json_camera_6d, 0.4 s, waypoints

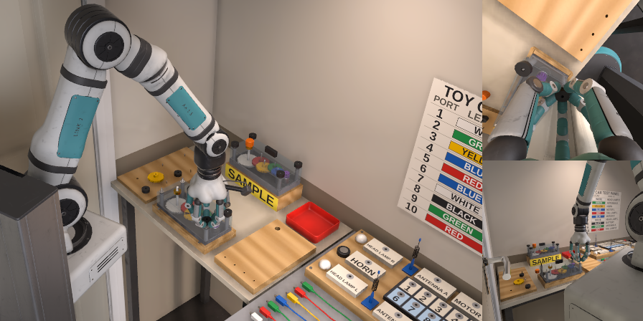R -90 154 1552, -7 82 57, -91 18 -37, 20, tips 0 -19 146, 16 -6 146, 10 14 146, -11 14 146, -16 -6 146. Base. Camera 1928, 7 -82 -58
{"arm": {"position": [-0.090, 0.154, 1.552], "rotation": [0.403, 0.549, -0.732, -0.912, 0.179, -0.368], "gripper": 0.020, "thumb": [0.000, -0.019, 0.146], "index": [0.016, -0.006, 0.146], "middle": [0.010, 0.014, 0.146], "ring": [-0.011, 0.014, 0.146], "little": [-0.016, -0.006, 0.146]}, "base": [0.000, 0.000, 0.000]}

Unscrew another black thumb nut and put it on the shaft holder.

{"arm": {"position": [-0.062, 0.144, 1.537], "rotation": [-0.004, 0.573, -0.819, -0.998, -0.059, -0.037], "gripper": 0.004, "thumb": [0.000, -0.013, 0.143], "index": [0.006, -0.002, 0.140], "middle": [0.006, 0.007, 0.142], "ring": [-0.006, 0.004, 0.141], "little": [-0.006, -0.001, 0.141]}, "base": [0.000, 0.000, 0.000]}
